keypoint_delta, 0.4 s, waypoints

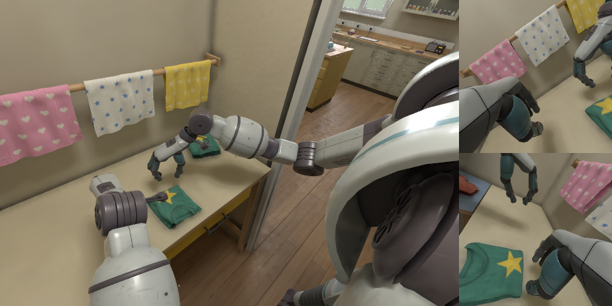R -164 633 641, -2 100 -3, -96 -3 -28, 46, tips 21 25 153, 30 91 155, 6 91 155. L -285 570 437, -24 94 25, 65 34 -68, 23, tips 21 -37 153, 29 -80 155, 6 -80 154. Base. Camera 1526, 7 61 79, 99 -12 0

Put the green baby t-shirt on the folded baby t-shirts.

R480505490529491460517507522t500499500i500499500m500500500 L500500500497498503503501497t500500500m500500500 B500500500
